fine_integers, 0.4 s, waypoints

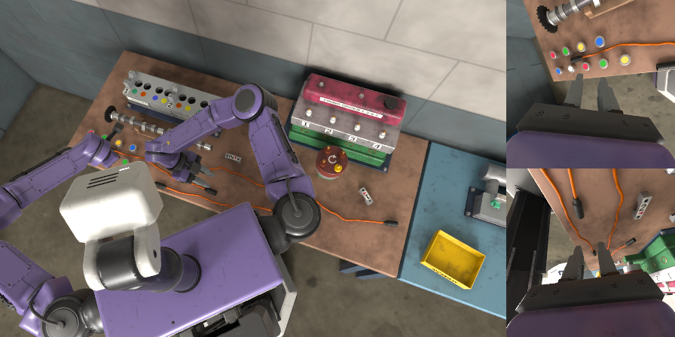R 360 -89 122, -37 -43 -83, 73 -68 3, 29. L 569 177 162, 39 9 -92, -86 -33 -39, 29. Base. Camera -42 -139 1206, 32 -9 -94, -40 -91 -5
35957,-8854,12172,25485,10944,-7687,2878,56891,17690,16206,-23066,16083,-3919,2888,0,0,0

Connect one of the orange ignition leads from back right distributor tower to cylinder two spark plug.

35291,-7853,5994,24570,10096,-10268,2878,56228,17277,10461,-23192,19442,2025,2888,-4,0,-2
